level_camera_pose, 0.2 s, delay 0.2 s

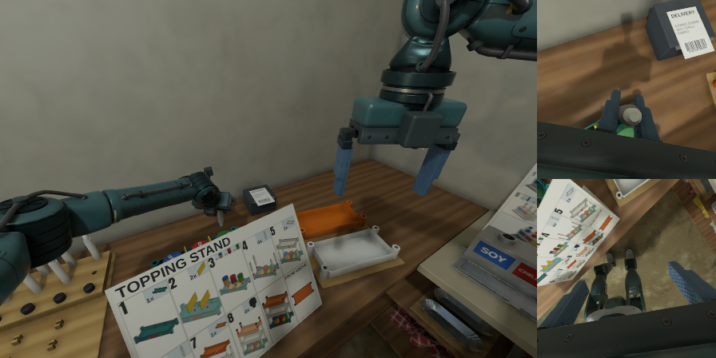R 165 168 263, 0 100 0, 100 0 -1, 110. L -166 468 576, 5 82 57, 100 1 -9, 18. Base. Camera 1433, 0 51 86, 100 0 0
R541542316500600500600500499110 L459617394505582557600501491018 B500500500

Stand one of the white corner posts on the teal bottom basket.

L468622398509582557599501483001
